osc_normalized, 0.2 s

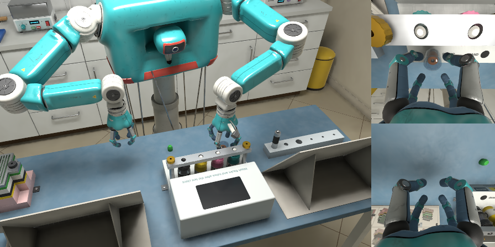R 278 -247 131, 0 0 -100, 80 59 0, 38, tips 0 -26 123, 26 0 123, 0 26 123, -26 0 123. L 414 75 118, 0 0 -100, 60 -80 0, 54, tips 0 34 123, 34 0 123, 0 -34 123, -34 0 123. Base. Camera 1054 -320 838, -71 28 -65, 39 92 -2

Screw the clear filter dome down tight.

[0.000, 0.000, 0.000, 0.000, 0.000, 0.000, 0.38, 0.000, 0.000, 0.000, 0.000, 0.000, 0.000, 0.000, 0.000, 0.000, 0.000, 0.000, 0.000, -0.001, 0.000, -0.102, 0.000, -0.007, 0.001, 0.36, 0.000, -0.017, -0.004, -0.023, 0.000, -0.007, 0.000, 0.022, -0.004, 0.020, 0.000, -0.007, 0.000, 0.000, 0.000]
